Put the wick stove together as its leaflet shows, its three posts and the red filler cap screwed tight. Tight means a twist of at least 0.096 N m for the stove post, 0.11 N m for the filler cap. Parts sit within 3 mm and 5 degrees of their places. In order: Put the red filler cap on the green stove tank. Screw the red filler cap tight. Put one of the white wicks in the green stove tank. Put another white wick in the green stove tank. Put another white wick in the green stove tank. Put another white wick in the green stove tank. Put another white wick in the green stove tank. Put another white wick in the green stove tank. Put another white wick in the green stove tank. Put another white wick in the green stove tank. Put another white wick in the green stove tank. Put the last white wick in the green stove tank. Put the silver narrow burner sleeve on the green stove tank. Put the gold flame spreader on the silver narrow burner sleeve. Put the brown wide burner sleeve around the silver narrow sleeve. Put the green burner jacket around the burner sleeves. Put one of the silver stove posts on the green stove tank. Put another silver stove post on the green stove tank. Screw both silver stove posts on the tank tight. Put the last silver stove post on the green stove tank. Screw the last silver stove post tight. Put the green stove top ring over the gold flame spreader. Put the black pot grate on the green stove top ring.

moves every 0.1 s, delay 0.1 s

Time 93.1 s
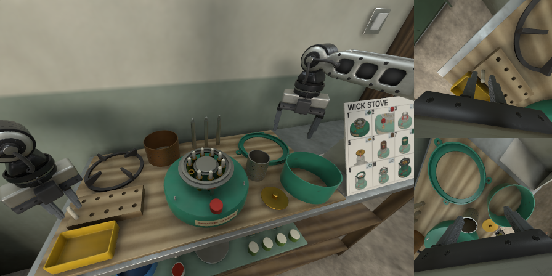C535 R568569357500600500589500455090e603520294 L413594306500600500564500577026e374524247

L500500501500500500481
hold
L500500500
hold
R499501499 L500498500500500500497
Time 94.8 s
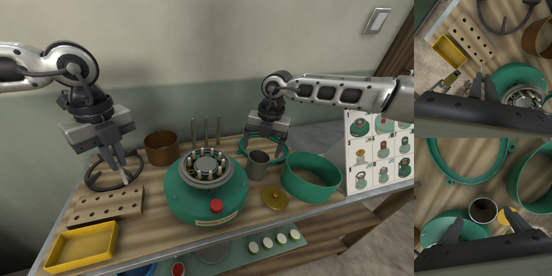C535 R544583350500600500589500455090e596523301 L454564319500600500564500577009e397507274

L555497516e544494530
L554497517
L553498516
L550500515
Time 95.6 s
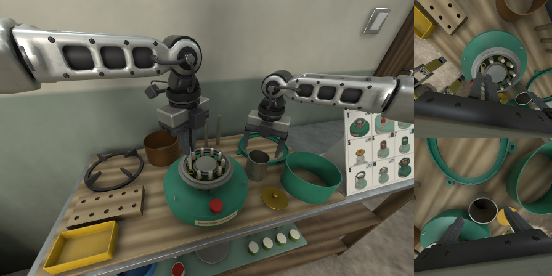C535 R544583350500600500589500455090e596523300 L488564329500600500564500577009e427506290

L500500500
hold
hold
hold
R500509500 L499507501
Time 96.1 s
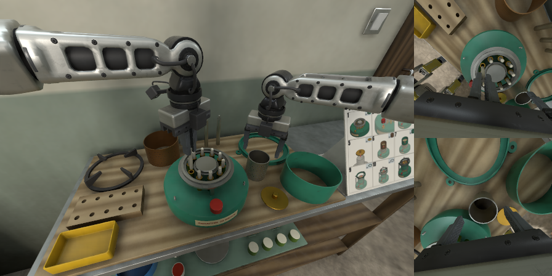C535 R544583350500600500589500455090e596523300 L488564329500600500564500577009e427506290

R500520499 L499513501
R500527499 L499516501
R500527500 L500515500
R500520500 L500519500
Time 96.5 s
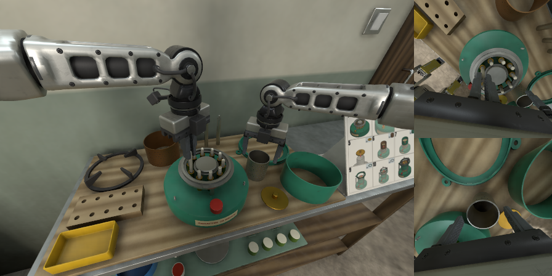C535 R544591350500600500589500455090e596527301 L488569329500600500564500577009e427509291

R500512500 L500523500e501507503
R500506500 L500523500
L500519500
L500511500
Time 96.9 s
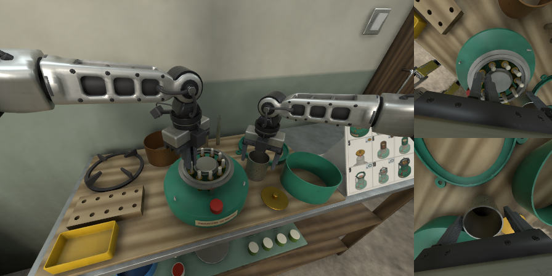C535 R544596350500600500589500455090e596528301 L488579329500600500564500577009e427513292

hold
hold
R500500500500500500474
hold
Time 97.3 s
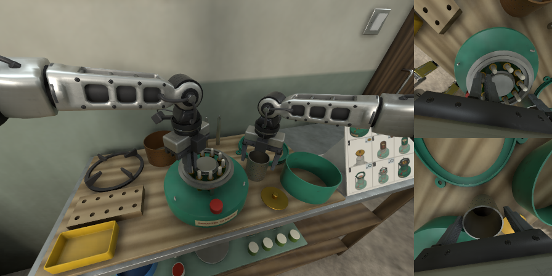C535 R544596350500600500589500455088e596528301 L488580329500600500564500577009e427513292

hold
hold
hold
R500500500500500500493
hold
hold
L500500500
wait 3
L500500500500500500508
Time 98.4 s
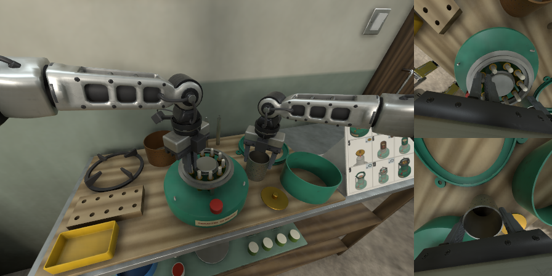C535 R544596350500600500589500455070e596528301 L488580329500600500564500577009e427513292

hold
hold
hold
R500495500 L500496500
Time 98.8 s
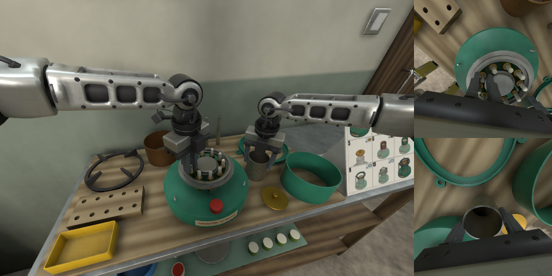C535 R544596350500600500589500455070e596528301 L488580329500600500564500577017e427513292

R500482500 L500485500
R498468499 L494476499500498500500
R495456498 L481474497500494500500
R489450496 L466479496500489500500
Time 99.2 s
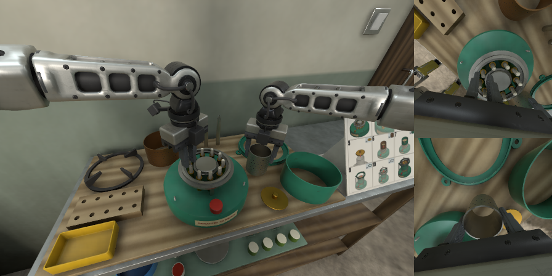C535 R543584349500600501589500455070e596524301 L484572328500600500561500579017e423509290

R480450494499500500500 L454486495500486500500
R472455491 L447493495500484500503
R465460489e479478507 L445497495500482500500e460496476
R460466486e475478508 L444499494499482500500e462498474
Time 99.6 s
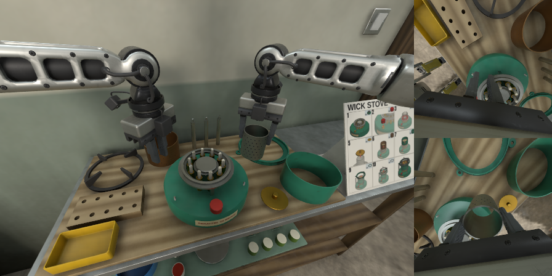C535 R532564346500600500589500455070e589515303 L463568326501600501541499591020e406507281

R457471485 L444500494499483500500e464501473
R453478485 L444502494500483501500
R451485484 L445503494500482501500
R452494483 L450504495500484500500
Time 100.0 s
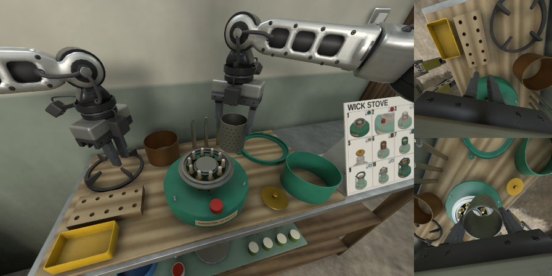C535 R512554339500600500589500455070e575508307 L439568324500600501515499599020e391508269

R459506486 L461503496500488500500
R471516490 L475502497500492501500
R486521496 L489501499499496501500
R496519499
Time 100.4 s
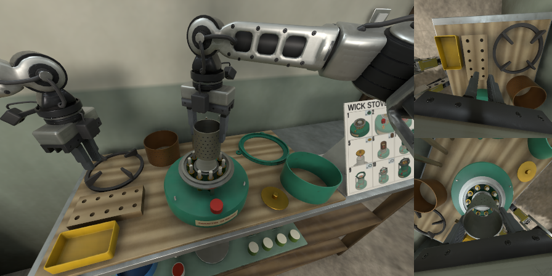C535 R499559335500600500589500455070e566510310 L427569323500600500502500600020e386510264

R501511500 L501500501500500500500
hold
hold
R500500500
hold
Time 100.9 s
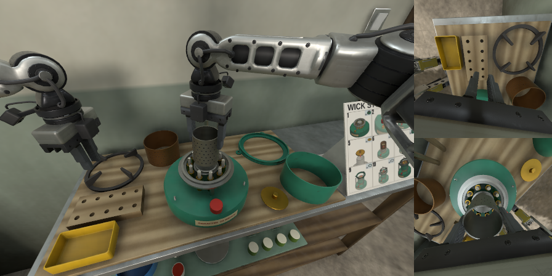C535 R499562335500600500589500455070e567511310 L427569323500600500502500600020e386510264

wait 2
R500507500
R500514501
R501515501e501503501
R500511500
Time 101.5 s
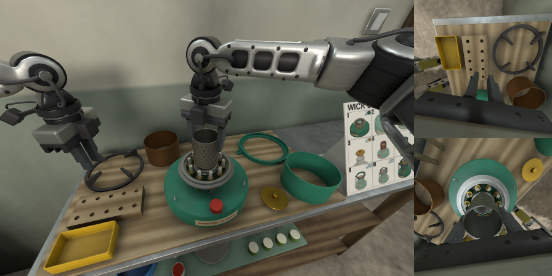C535 R499566335500600500589500455070e567513311 L427569323500600500502500600020e386510264

R500508500
R500508500
R500505500
hold
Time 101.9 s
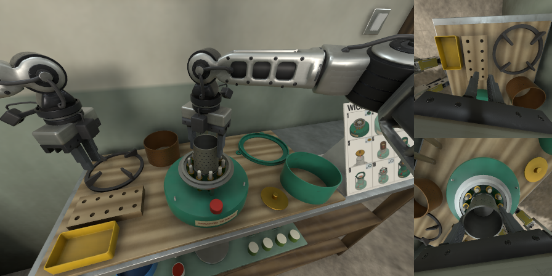C535 R499570335500600500589500455070e567514311 L427570323500600500502500600020e386510264

hold
R500501500500500500514
R500501500500500500512
hold
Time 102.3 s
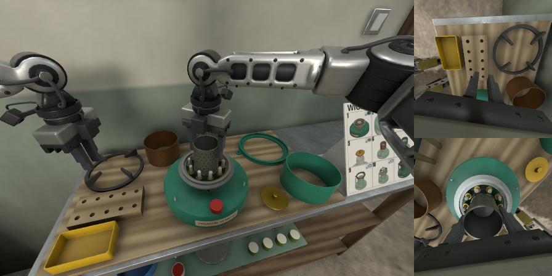C535 R499570335500600500589500455082e567514311 L427570323500600500502500600020e386510264

hold
R500492500
R500480500
R502469500
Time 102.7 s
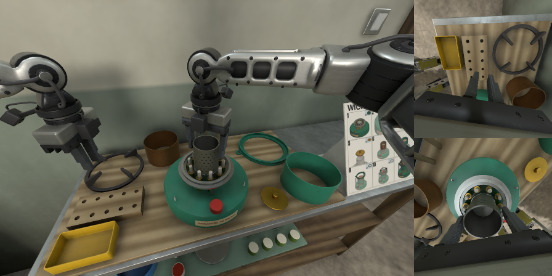C535 R499567335500600500589500455082e567512311 L427570323500600500502500600020e386510264

R505462499
R517468496
R533484493
R544501491
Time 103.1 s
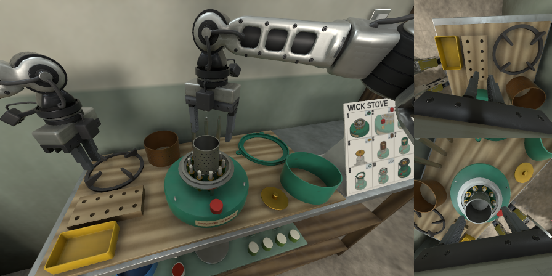C535 R507554334500600500589500455082e574508307 L427570323500600500502500600020e386510264

R548513490
R548521490500500500460e544512483
R546526491500500500460e542512480
R543529491500500500460e538516480
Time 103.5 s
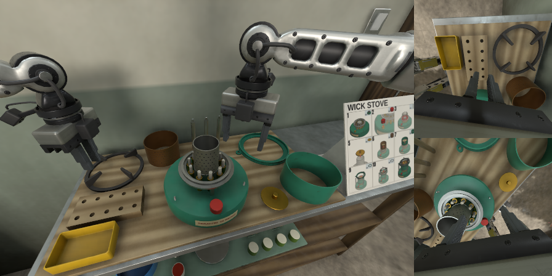C535 R527562329499600501589501455046e593513300 L427569323500600500502500600020e386510264

R542533491499500499488
R539536492
R536539493
R531542494
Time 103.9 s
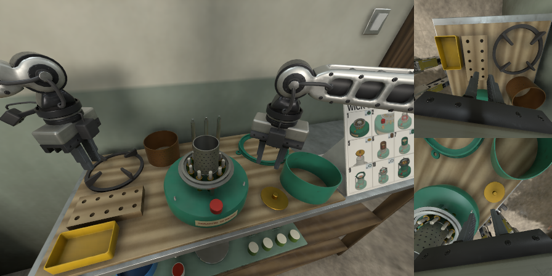C535 R544578326500600500589500455034e607522291 L427570323500600500502500600020e386510264

R526545495
R518541496
R509532498
R503520499
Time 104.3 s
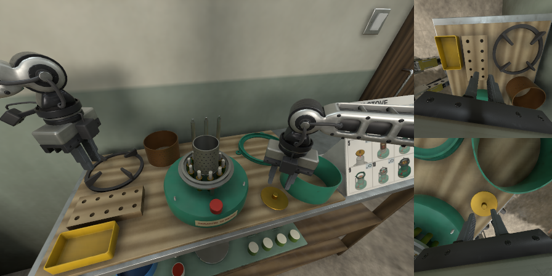C535 R552595324500600500589500455034e612529286 L427570323500600500502500600020e386510264

R501508500
hold
hold
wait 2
R500513500
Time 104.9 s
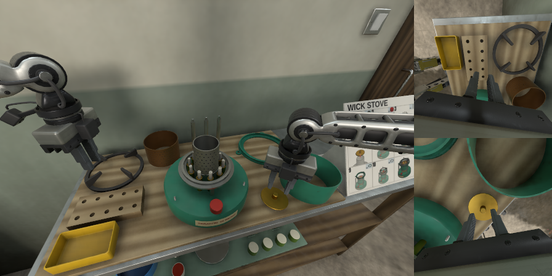C535 R552597324500600500589500455034e612530286 L427570323500600500502500600020e386510264

R500524500501500500500e499505502
R500524500e499505502 L500500500
R500516500e500503501
R500508499e499502501
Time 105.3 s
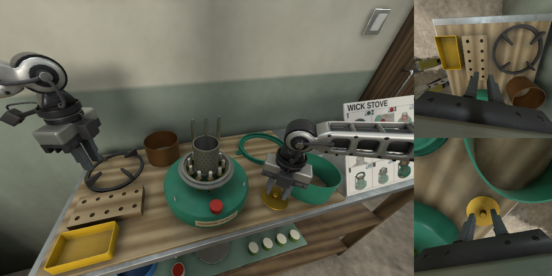C535 R552605324500600500589500455034e611532287 L427570323500600500502500600020e386510264

R500502500
hold
R500500500500500501474
hold
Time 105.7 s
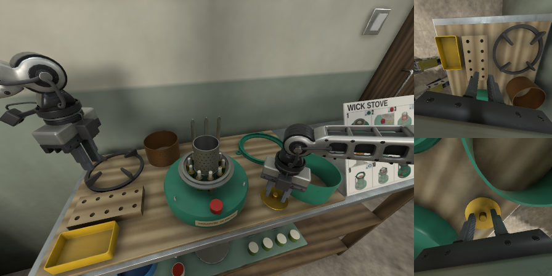C535 R552606324500600501589500455034e611532287 L427570323500600500502500600020e386510264

hold
hold
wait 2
R500486500 L506504511500502500500
R499470500 L513508523500505500500
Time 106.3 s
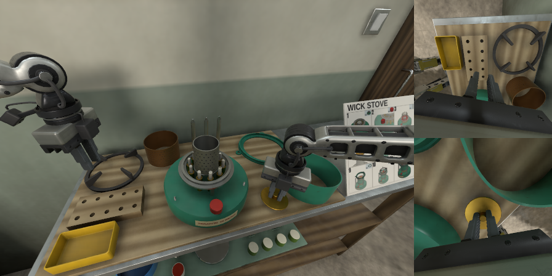C535 R552606324500600500589501455015e612532286 L427570323500600500502500600020e387511265

R495456502 L521513533500507500500
R490449502 L525515540500508500500
R483447503e489480510 L527517544500509500500
R478449504e484476514 L527517545501509500500
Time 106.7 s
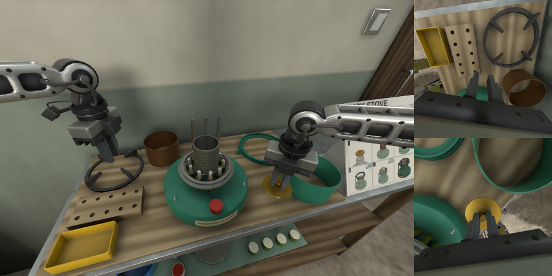C535 R549586324499600501589501455015e610525288 L437575338500600499513501599020e400514280

R471452506 L526517544501509500500
R465456507 L525515542501508500500
R460462508 L520512534501506500500
R456467509 L514509523501505500500
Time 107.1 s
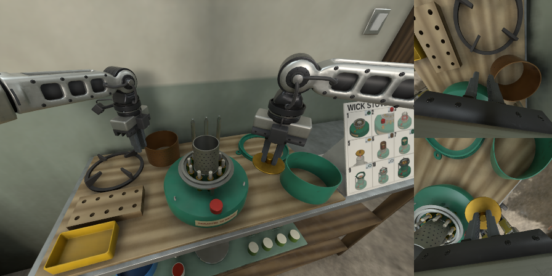C535 R536566327500600500589501455015e599515296 L448582356500600499525500597020e419521292

R451472510 L507504512
R449477510500500500500e452481520
R448484510
R449489510 L499500500
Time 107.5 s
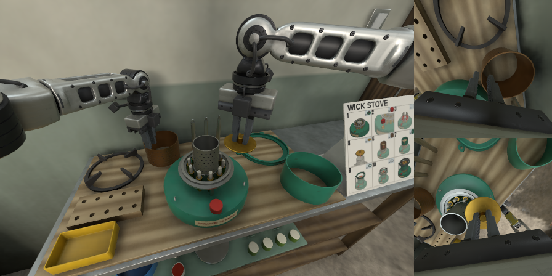C535 R515555331500600500589500455015e579508306 L451584361500600500528500596020e424523294

R458496508
R471502506
R486503504
hold
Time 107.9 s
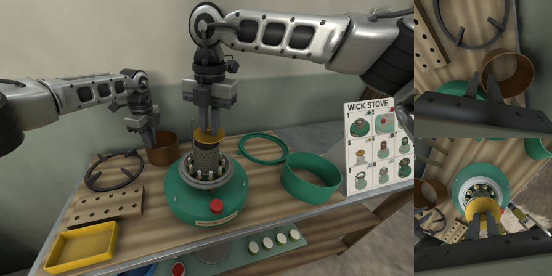C535 R499554334500600500589500455015e566507309 L450584361500600500528500596020e424523294

hold
hold
hold
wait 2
R501508501 L500509499
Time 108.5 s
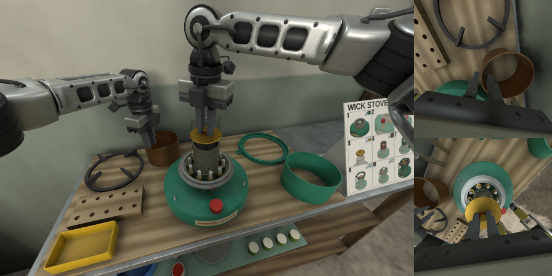C535 R499554335500600500589500455015e566507309 L450584361500600500528500596020e424523294

R501515501 L500519498
R500516501 L500527498
R500512500 L500527499
L500520500
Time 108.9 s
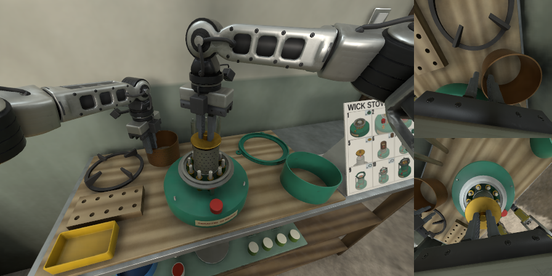C535 R499559335500600500589500455015e567510310 L450592360500600500528500596020e423528294

R500502500 L500512500
hold
hold
hold
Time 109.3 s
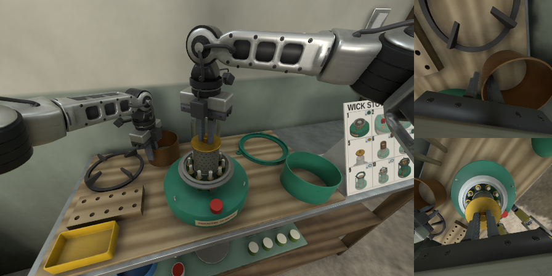C535 R499560335500600500589500455015e567510310 L450597360500600500528500596020e423529294

L500500500500500501480
hold
hold
hold
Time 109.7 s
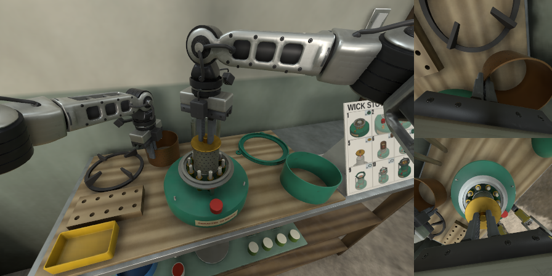C535 R499560335500600500589500455015e567510310 L450597360499600500528500596002e423529294

hold
hold
R500501500500500500514 L500490500
R500501500500500500511 L500478500e500485499
R500500500 L500465501
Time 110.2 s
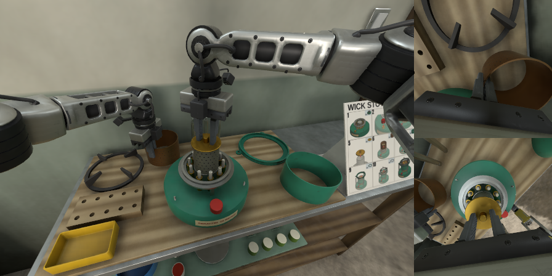C535 R499561335500600500589500455026e567510310 L450592360499600500528500596002e423527294

L501460500
L500467500
L500477500
L500488501
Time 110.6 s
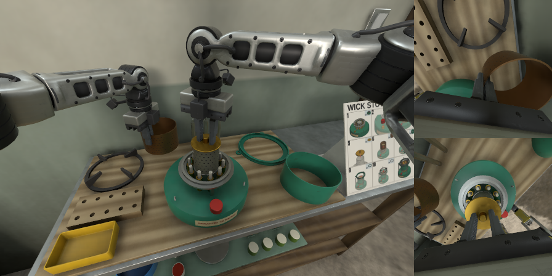C535 R499561335500600500589500455026e567510310 L450579360499600500528500596002e423520293

hold
L500500500
hold
R500498500 L500498500
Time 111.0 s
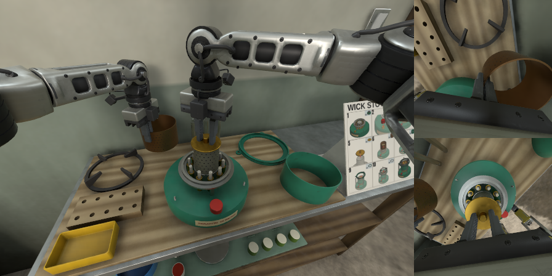C535 R499561335500600500589500455026e567510310 L450578360499600500528500596002e424520293

R500487500 L501487499
R502477500 L502474498500502499500
R513478497500503500500 L506461494500504499500
R526485495500507500500 L511455490500507500500
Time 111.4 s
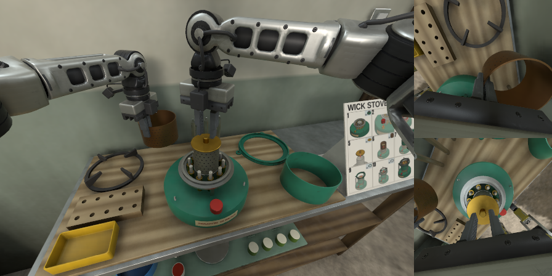C535 R501553335500600500588500453026e568507309 L452568359500600500531500595002e424515292

R541497493500511500500e537497488 L517453485501510500500
R550507492500514500494e546502484 L521456481500513500500
R553514491500515500500e549509482 L524460478500515500500
R553517492500515500500e546512480 L527465476500517500500
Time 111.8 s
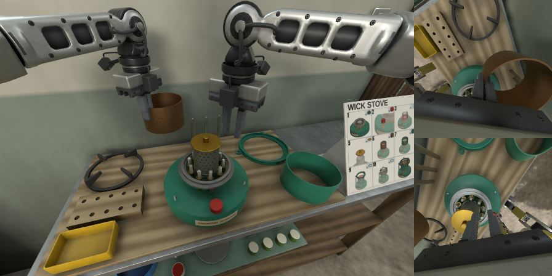C535 R521555331499600501578501437020e587508302 L460549351500600500548500588002e425505289

R552519492499514500500 L527471474500518500500
R551520491499514499500 L527477474500518500500
R551521491500514499500 L527484474500518500500
R551521492500514500500 L528490474500518500500
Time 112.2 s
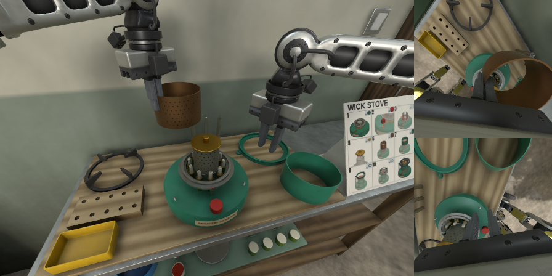C535 R543564328500600501563501422020e605516291 L471539340499600501570500572002e425499286

R551521492500514500500 L528499474499518499500e502494497
R551522492499514499500 L527510475499517499500e501498499
R550523492499514499500 L522526479500514500500
R550523492500514500500 L516539485500510500500
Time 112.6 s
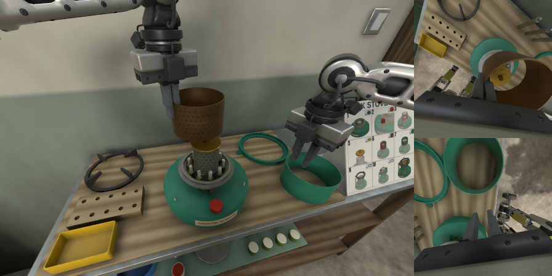C535 R565573324500600500545500411020e618524276 L483543329499600500585500552002e426498286

R550524492500514500500 L508547492500505499500
R547523492500513499500 L503548498500502499500
R538518494500511499500 L500539500
R527512496500508500500 L500526500
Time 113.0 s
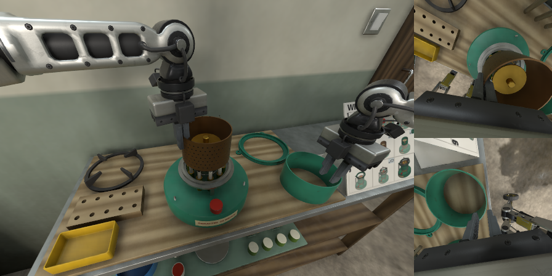C535 R584583321500600500527500404020e625531261 L485563327500600500588500548002e424506289

R514506498 L500512500
R504502499
L500500500
hold
hold
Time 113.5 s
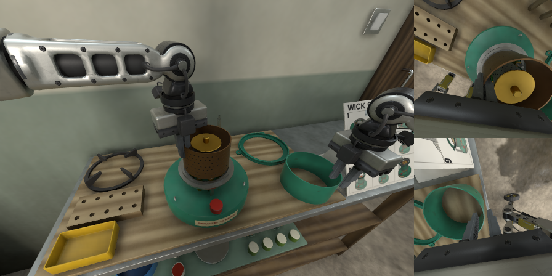C535 R588584320500600500524500403020e626532258 L485566327500600500588500548002e423508290

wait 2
R499511500 L500504500
R498522499 L499508501
R499522499 L499508501
R500514500 L500505501
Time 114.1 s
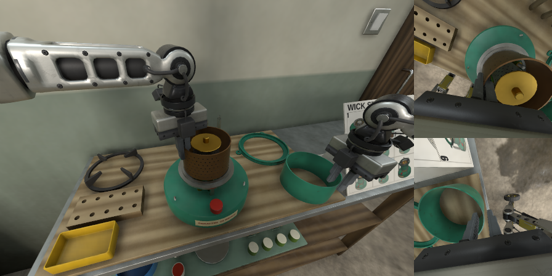C535 R588590320500600500524500403020e626533258 L485568327500600500588500548002e423509290

R500507500 L500504500
R500503500 L499504500e501498500
hold
hold
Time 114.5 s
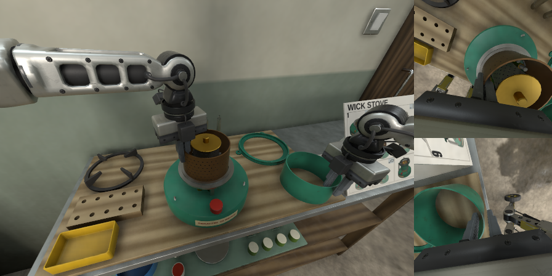C535 R588593320500600500524500403020e626533259 L484570328500600500588500548002e423509290

hold
R500500500500501500480 L500500500
hold
hold
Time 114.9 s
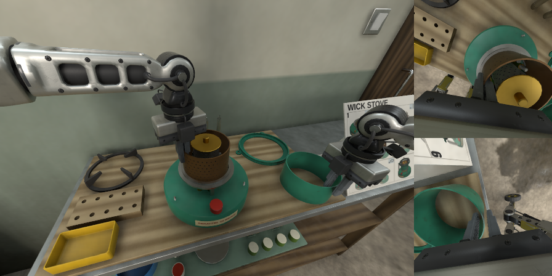C535 R588593320500600500523500403003e626533259 L484570328500600500588500548002e423509290

hold
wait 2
R500489500 L500500500500500500514
R500478500 L500500500500500500510
R499466500
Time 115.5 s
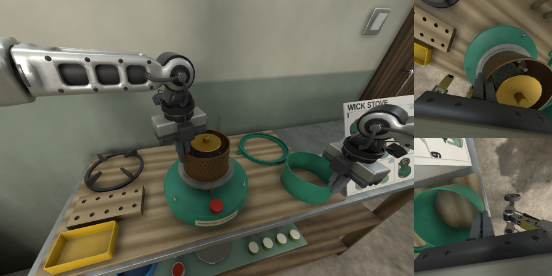C535 R588590320500600500523500403003e626533258 L484570327500600500588500548015e423509290

R499460500
R500466500
R500477501
R500489501
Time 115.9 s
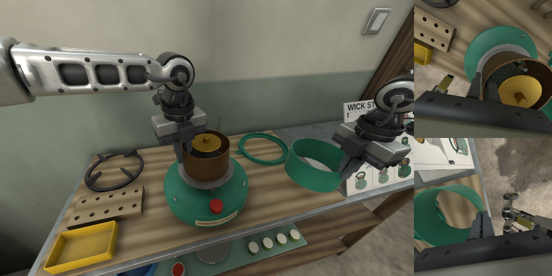C535 R588576319500600500523500403003e625531259 L484570328500600500588500548012e423509290

R500496501
R500499500
hold
R499498500 L500498500
R497487500501499500500 L500487500
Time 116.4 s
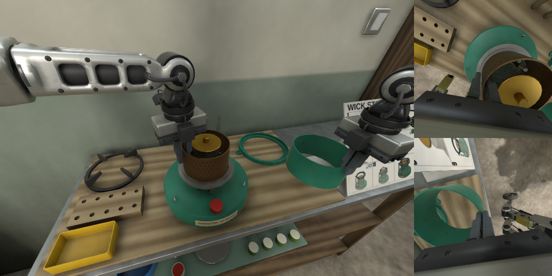C535 R588574320500600500523500403003e625531260 L484570327500600500588500548012e423509290

R493474501501497500500 L500473500
R483463502500493500500e493486516 L499462500
R473459504500488500500e490480524 L497460500
R466460505501485500500e486477528 L485471499499499500500
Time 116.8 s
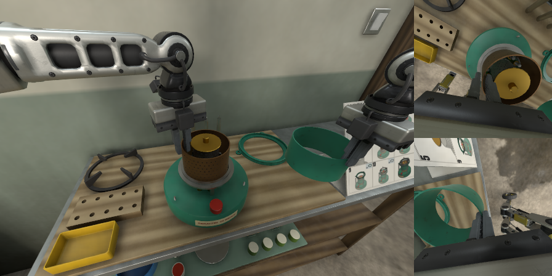C535 R582562320500600500531500405003e623526266 L484558328500600500588500548012e423503288

R461464505500483500500e483475529 L471486497499497500500
R457468506501482500500 L457500496500496500500
R456472506501482500500 L449509495500495500540
R456477506500482500500 L447515495500495500540
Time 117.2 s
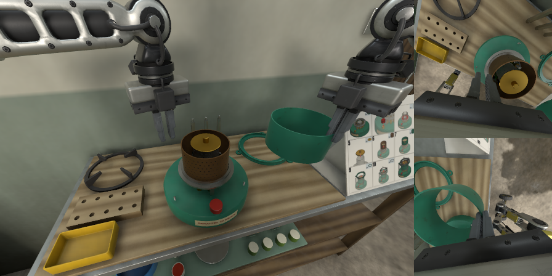C535 R565547323500600500554500416003e614515279 L470553326500600500586500552012e410503282

R456480506500482500500 L448517495500496500540e462510479
R456483506500482501500 L448519495500496501517e465510478
R457485506501481501500 L449519495500495500500e468512478
R457488505501481501500 L449520495499495500500
